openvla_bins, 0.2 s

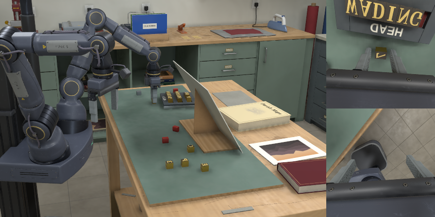R -189 11 1353, -1 93 36, -43 32 -84, 110. L -46 -48 2067, 0 93 36, 19 35 -92, 40. Base. Camera 1587, 0 -93 -36

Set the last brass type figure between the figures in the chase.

128 128 128 128 128 128 255 128 128 128 128 128 128 0 128 128 128
